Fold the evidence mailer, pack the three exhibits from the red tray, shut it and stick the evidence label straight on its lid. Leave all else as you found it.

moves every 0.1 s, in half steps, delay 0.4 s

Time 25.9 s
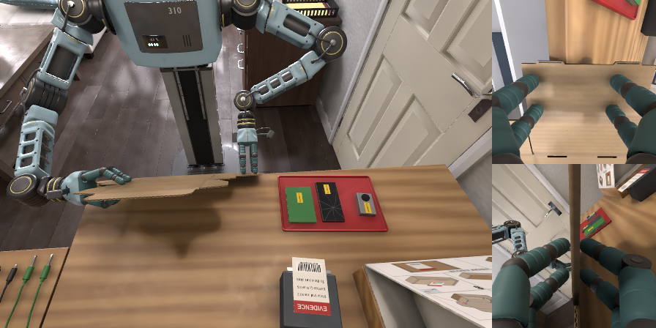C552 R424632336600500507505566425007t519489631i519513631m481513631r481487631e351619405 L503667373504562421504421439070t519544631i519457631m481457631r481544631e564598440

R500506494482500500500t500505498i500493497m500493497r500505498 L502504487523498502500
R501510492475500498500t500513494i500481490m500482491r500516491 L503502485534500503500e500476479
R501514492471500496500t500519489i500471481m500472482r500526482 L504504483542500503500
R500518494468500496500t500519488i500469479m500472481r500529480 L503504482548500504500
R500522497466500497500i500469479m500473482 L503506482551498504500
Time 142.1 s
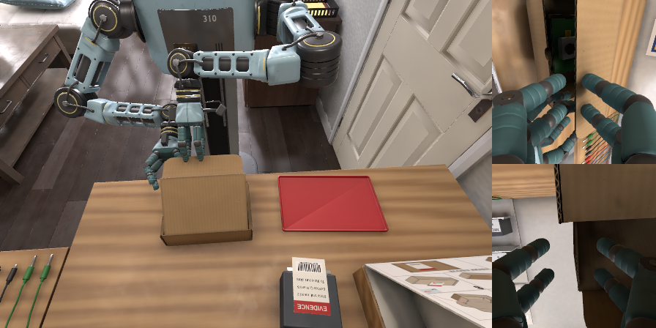C552 R445642346506515401600495505046t519468631i519531631m481531631r481470631e367626412 L466627356503579438504438421015t519515631i519484631m481484631r481515631e539573377

R489476462538472480500 Lr500500501
R501480465531476487500
R504482465531478490500
R506484464528478489500 Lt500501499
R507484465529478491500 Lr500501499
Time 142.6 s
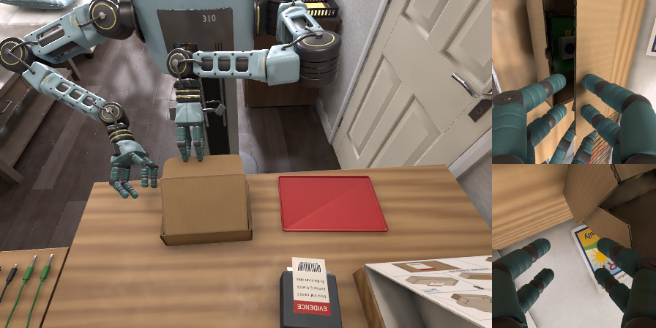C552 R429640338543537418586456526046t519469631i519531631m481531631r481469631e344595421 L466627356503579438504438421015t518516632i519484631m481484631r481515631e539573378

R507484462531478490500 Lt501500499
R512484461533480490500 Lt501500500
R517484459536478490500 L501500502
R524486461538476492500 Lt500498499i500503499m500503499r500497499
R526486462539476490500 Lt500495498i500508497m500508497r500492497
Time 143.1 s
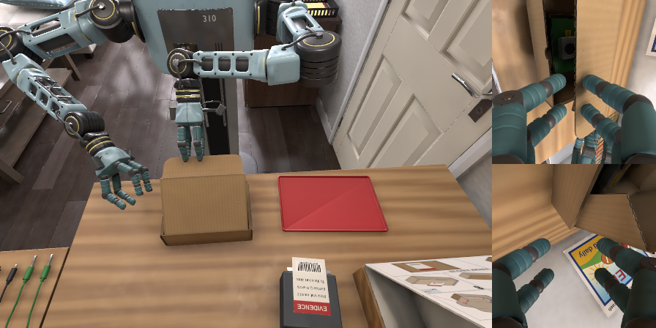C552 R430637330560550438577442528046t519469631i519531631m481531631r481469631e345587414 L466627356503579438504438421016t518517631i519484631m481484631r481516631e539573377

R526486462538476489500 Lr500492498
R536494462545474488500
R563508460559468483500 Lt500498500
R587522463570464480500 Li500502500m500502500r500496499
R582528485557472483500 Li500501501m500500501r500498500
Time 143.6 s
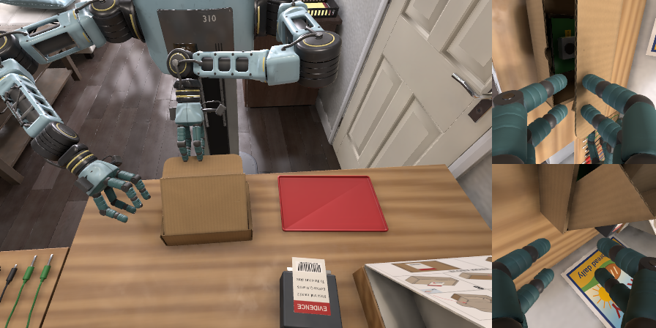C552 R433636322570558460570432523046t519469631i519531631m481531631r481469631e349586404 L466627356503579438504438421012t519515630i519486630m481487630r481515630e539573377

R560530509 Lt500501500i500499501m500499501r500499500
R534532524e521512490 Lt500502501i500498501m500497501r500501501
R515532524 Li500497501m500497501r500502501
R506532516 Lt500502501m500497501
R502528509 Li500497501m500497501r500501500
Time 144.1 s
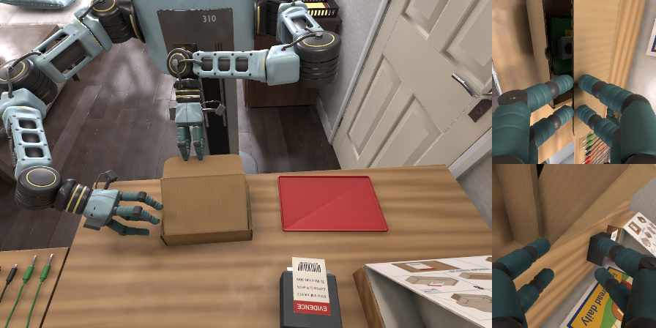C552 R445638315582557501557418506046t519469631i519531631m481531631r481469631e369593384 L466627356503579438504438421004t519512629i519491629m481492628r481510629e539573377

R503520503 Lr500501500
Lm500498501
Rt500496501r500496501 Lr500501501
Rt500494502r500494501 Li500499501
Rt500493502r500493502 Lt500501500
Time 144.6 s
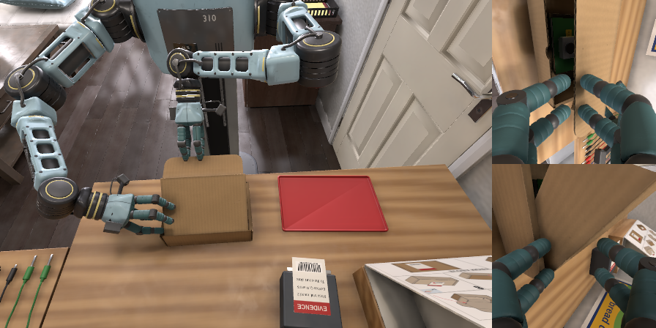C552 R449644319583556505556417503044t519470630i519531631m481531631r481471631e372596383 L466627357503579438504438421009t519514630i519488630m481488630r481512630e539573377

Rt500492502r500491502 Lr500501500
Rt500491502 L503496500t500496498i500507497m500507497r500493497
Rt500490502r500490502 L504488499497498500500t500495499
Rr500489501 L503482495
Rt500489501r500489501 L504484489
Rr500488501 L503500485489498499500t500498500i500502500m500502500
Rt500488501r500488501 L502524487469498498500i500503500m500502500r500497500
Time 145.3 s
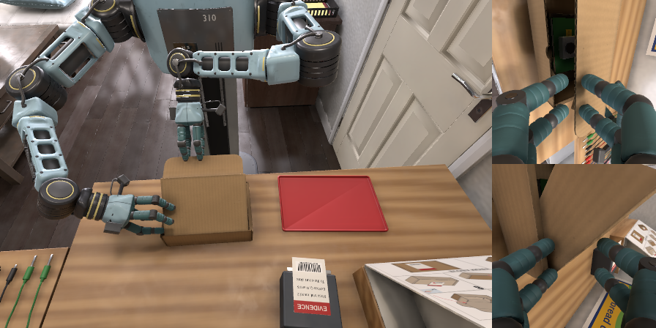C552 R449644319583556505556417503042t519473631i519531631m481531631r481473631e372596383 L466627357503579438504438421008t519513630i519489630m481489630r481512630e539572377

Rr500487501 L502542490458500497500
Rt500488501 L501548492458502497500i500503499m500503499
Rr500487501 L502548487467502499500m500503499
Rt500488501 L503546482476500500500
Rr500487501 L503542476482500500500
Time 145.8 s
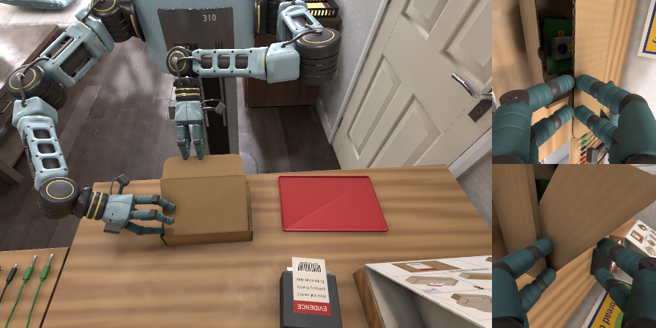C552 R449644319583556505556417503044t519471631i519531631m481531631r481471631e372596383 L466627355505572431505431428001t519509629i519492629m481492629r481508628e536572377

Rt500488501 L504538473486500499500t500499500i500505498m500505499r500497499
Rr500486500 L504534471490500498500
Rt500487501 L504530471t500498500i500504499r500496499
L503522476t500498499i500505498m500505498r500495498
Ri500499500r500486501 L503514485t500496499i500506498m500507497r500493498
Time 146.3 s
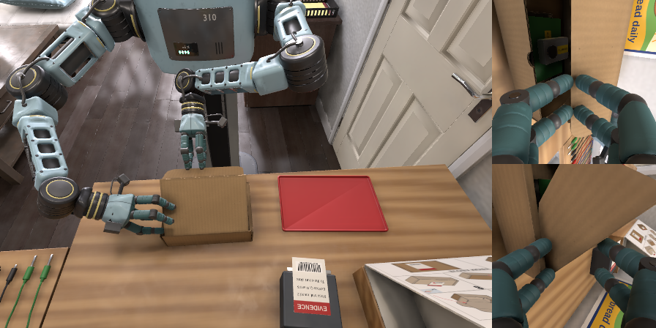C552 R449644319583556505556417503045t519470631i519531631m481531631r481471631e372596383 L467635352505556418504417444001t519509629i519492629m481492629r481507629e532576376

Rt500487501r500485501 Li500507497m500508496r500492497
Rt500486501 Lt500495498i500508497m500509496r500491496
Lt500494498i500509496m500511495r500490495
R502500499 L502500499t500493497i500510495m500512494r500489494
Lt500493497i500512494m500513494r500487494
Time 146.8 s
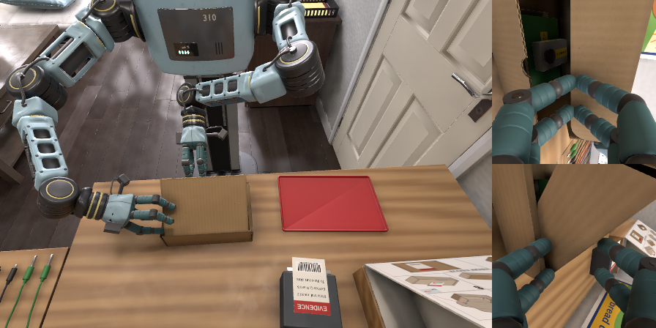C552 R449644319583556505556417503045t519470631i519531631m481531631r481470631e372596383 L467640347506553415503415448000t519508629i519495628m481494629r481506629e531578376

Lt500492496i500513493m500514493r500486493
Lt500491496i500514492m500515492r500485492
Rt499491500 Li500515492m500516492r500484492
Ri500499500m500499500r500491500 Lt500503502i500497502m500498502r500502502
R498516501t500504499i500491499m500491499r500507499 L501498504t500500502i500499502m500501502r500500502
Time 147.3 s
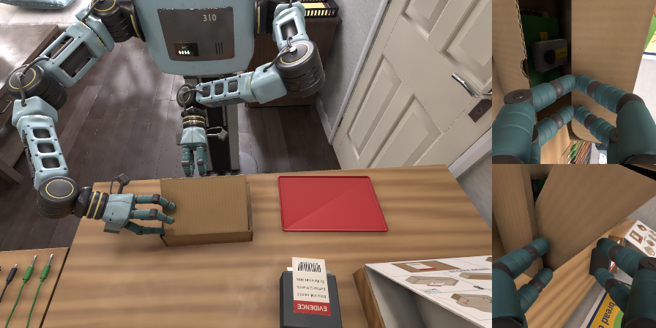C552 R450643319583556505556417503048t519467632i519531631m481531631r481467631e372596383 L467640347506553415503415447000t519507629i519495629m481494629r481506629e531578376

R498528504t500506498r500510498 L502492512i500500502r500499502
R498530504t500506499i500491499m500491499r500510499 L501494507t500497501i500502501
Rt500504500i500490498m500494499r500506499 L503502495t500497499i500505498m500506497r500495498
Rr500503500 L502508487t500488494i500518490m500520489r500482490
L504508489t500481489i500530481m500532480r500472481
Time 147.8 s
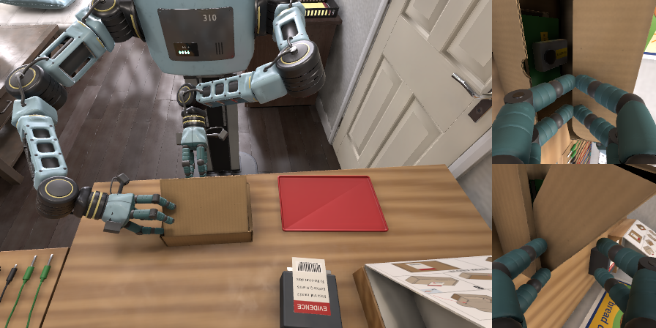C552 R450643318583556505556417503046t518466631i519529631m481529631r481467631e372596383 L467640347506553415503415447000t519508630i519494630m481493631r481507630e531578376

Rt500497501i500489498m500500499r500499500 Lt500479487i500532477m500534476r500469478
Rt500495501i500491499m500502501r500497501 L503502497
Rt500494501i500493499m500504501r500495501
Rt500493501i500494499m500505501r500494501
R504508502500498506500i500495500 L503502497t500481489i500530479m500532478r500471480
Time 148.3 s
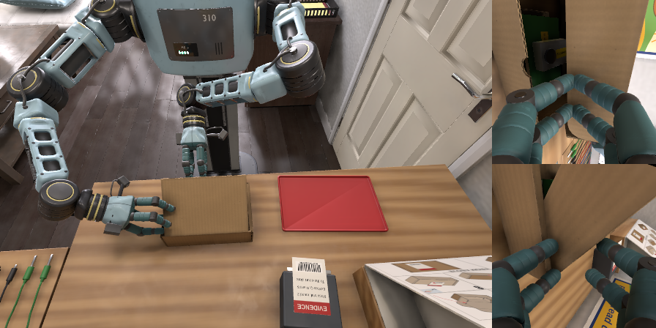C552 R449646318583556505556417503037t519477629i519530631m481520630r481478630e372597383 L467640347506553415503415447000t519505630i519495631m481494631r481504630e531578376

R499500496498500520500t500493502m500504501r500493502 L503508500496500501500t500489494i500520488m500522487r500481489
R494494492497500534500i500496500 L503514500t500502499i500502497m500503497r500499498
R492494494495502544500 L503516503500500500500t500509501i500492500m500493500r500510501
R491496502496500548500r500495501 L501516507508500501500i500491501m500492500
R492498509495500549500t500496500i500498499e508446485 L501518510517500501500
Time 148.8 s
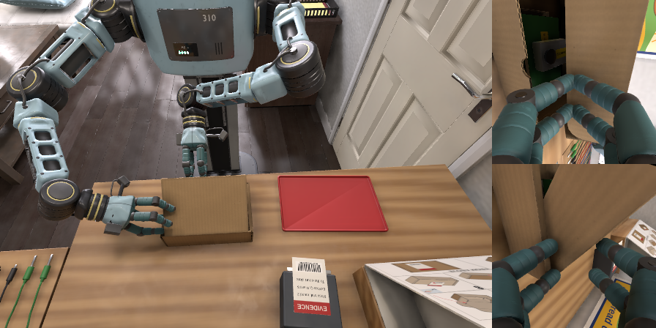C552 R449645318582557505557418503037t519476629i519530631m481524630r481477629e372597383 L467640347505553415503415447000t519505630i519495630m481494631r481504630e531578376

R495500515496500548500t500498500i500501500m500505500r500497500e513446484 L501520510523500502500t500505501r500506501
R497504518495500544500i500500499 L501520510525500502500t500504501r500505501
R498506520497500537500m500504500 L501518510528500502500r500505501
R500510518496498529500i500497500 L501516510525500502500t500504502r500505501
R501512517497498524500i500495500 L501516510521500503500
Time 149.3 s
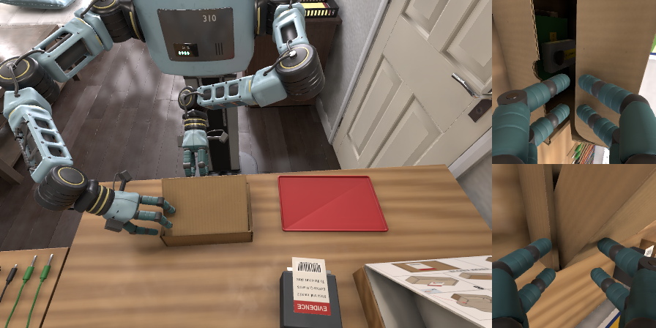C552 R447645318561579504579439504046t519470631i519532631m481527631r481471631e373588380 L467644348505556417503417444008t519512630i519487631m481487631r481511630e531580376

R502514514498498520500i500494500 L501514510514500501500r500505502
R502516514500498516500i500493500 L501512510510500502500
R502518514500498513500i500492500 L500504513
R502522514499498511500i500491500 L503496516
R502522514i500490500 L508484522500500500500
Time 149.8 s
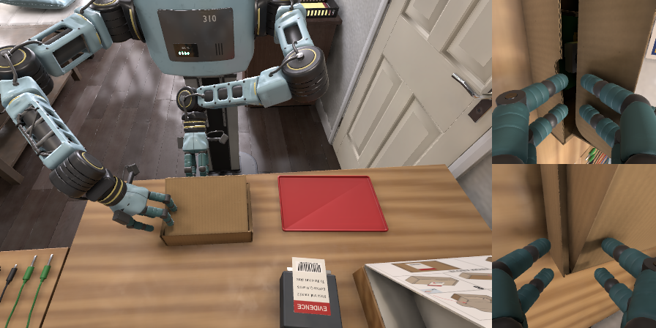C552 R446646320543590501590457504050t519469631i519536631m481531631r481469631e375581378 L467648350504570428504428430011t519514631i519486631m481486631r481514631e534581377

R502524514499496508500 L522474523502500499500
R502526514i500489500 L544466515508500501500
R501526510i500489499 L565462505517500501500t500501500
R501522507 L578460499523500502500t500498499r500498499
R500520506 L583460495523500502500r500497499
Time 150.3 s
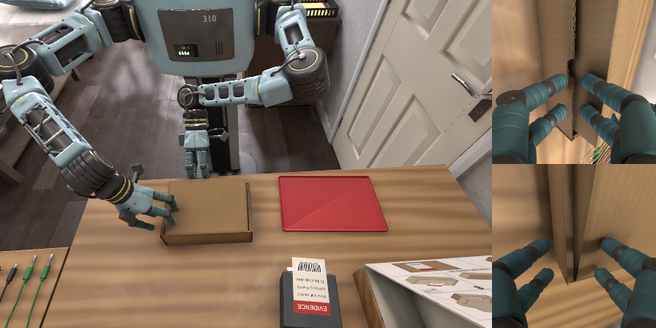C552 R446649322536593501593464504049t519469631i519535631m481531631r481469631e377580377 L468648354504572431504431428012t519514631i519486631m481486631r481514631e535582377

L583460495523500502500
R501506504 L574466495521500500500
R501482504i500495499 L551476496516500500500
R501464504
R500462503i500497500
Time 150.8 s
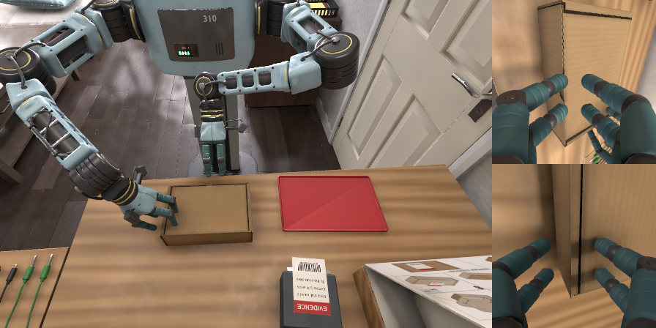C552 R446652323535594502594465505044t519469631i519529631m481531631r481469631e377582377 L481640355503580440504440420012t519515631i519486631m481486631r481515631e550575380

Ri500504501
R500490503i500506501
hold
hold
hold
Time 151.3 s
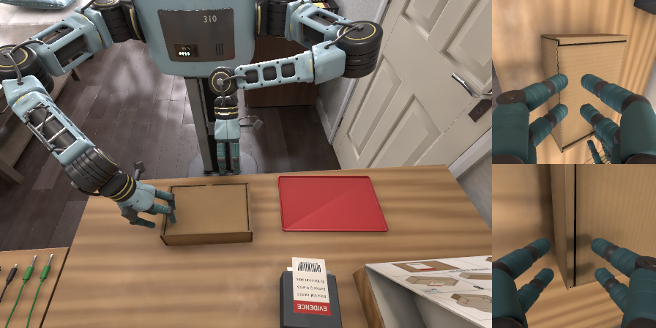C552 R446648323534594502594466506040t519469631i519525630m481531631r481469631e376580377 L489637354503585447504447415012t519515631i519486631m481486631r481515631e562572386

hold
hold
L503500503
hold
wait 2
R498494501495480504500t500503500i500498500m500498500r500502500e512490492 L541494478479502500500t500502500i500497500m500498500r500502500
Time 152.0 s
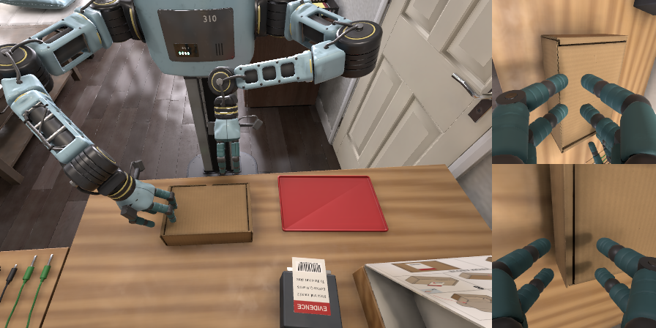C552 R446648323534594502594466506045t519469631i519531631m481531631r481469631e376580377 L489637354503585447504447415012t519515631i519486631m481486631r481515631e562572386

R497488500491458508500t500512500i500488500m500488500r500512500 L582488454459504501500t500510500i500490500m500490500r500509500e572498554
R497482500488442510500t500512500 L616484435442508502500
R500480500488436510500t500502500i500498500m500497500r500502500 L623484432436510502500t500507500
R499482498488434510500t500507498i500489497m500489497r500511497 L621496426438510501500
R496484498488434510500t500503500i500497500m500496500r500504500 L613510420440508501500
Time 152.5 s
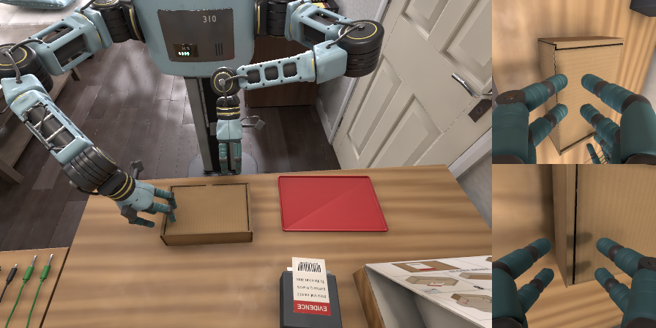C552 R445647323533594503594467511043t519470631i519530631m481530631r481470631e377579377 L492637352503582443504442418014t519516631i519485631m481485631r481515631e563572387

R494484500486434512500t500510497i500486496m500487496r500514496 L605528410445508500500
R494484500486434512500t500515494i500478490m500478490r500522490 L602540407446506499500
R494482500488434513500t500499501i500502501m500502501r500498501 L601548406449508499500
R494482500488434513500 L595552405451508497500e493546495
R496482498489434512500 L577562405459508498500
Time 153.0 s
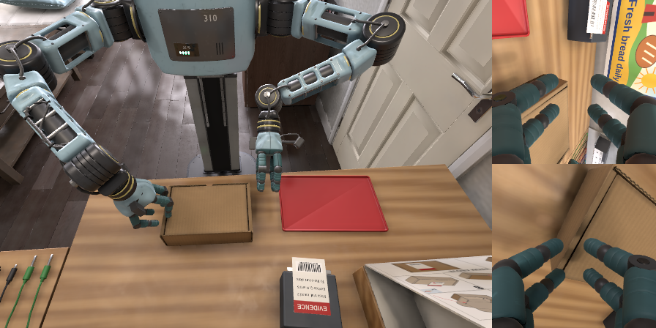C552 R445644323523597508580476555018t519482631i519517630m481517630r481483630e381577375 L516635335497551414502414449031t519524631i519476631m481476631r481524631e583576405

R496482498488434510500t500496501e517482496 L552568411470506499500
R494482500488434510500 L526552435
R494484502488434510500 L510528465
R494482502486434512500 L502508490497500500500
R494482502488438510500
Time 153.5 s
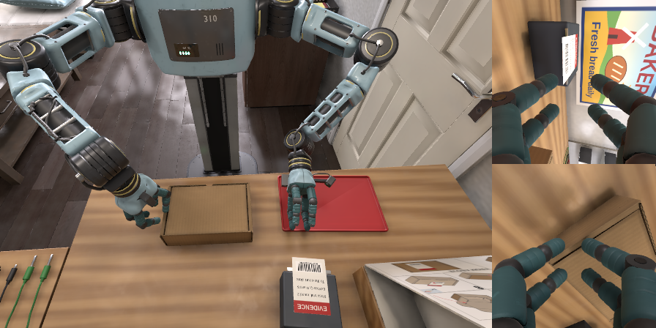C552 R444640322511599507547489588017t519483631i519516631m481517631r481484631e385575374 L536645314493519402499402481032t519524631i519476631m481476631r481524631e584586409

R496486501491456508500
R497494500495476504500
hold
hold
hold
